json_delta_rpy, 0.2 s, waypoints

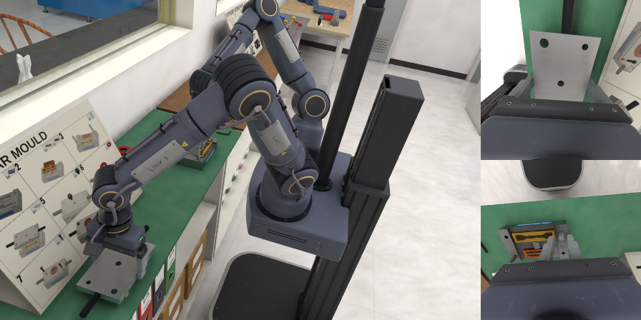R 365 40 73, 1 0 -100, -1 100 0, 26. L 372 506 33, 0 0 -100, 100 0 0, 100. Base. Camera 45 984 724, 16 -81 -56, -95 -27 13

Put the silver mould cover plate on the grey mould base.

{"right": {"position": {"x": 18.0, "y": -28.2, "z": 12.8}, "rotation": {"roll": 0.0, "pitch": 0.0, "yaw": -0.1}}, "left": {"position": {"x": 1.8, "y": -43.5, "z": 17.1}, "rotation": {"roll": 0.1, "pitch": 0.0, "yaw": -0.1}, "grip": 0.82}}
